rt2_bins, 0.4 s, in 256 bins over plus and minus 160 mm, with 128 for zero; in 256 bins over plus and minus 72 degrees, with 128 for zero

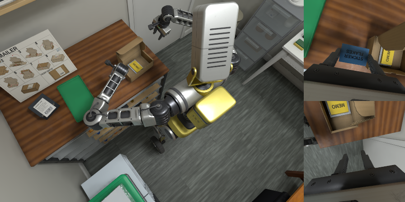R 501 -120 1078, 26 3 -97, 96 11 26, 40. L 450 238 979, 42 4 -91, 10 -99 0, 79. Base. Camera -73 398 1921, 25 -24 -94, -59 -80 5

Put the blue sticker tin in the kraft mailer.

0 128 128 128 128 128 128 163 133 53 126 128 128 128 80 128 128 128
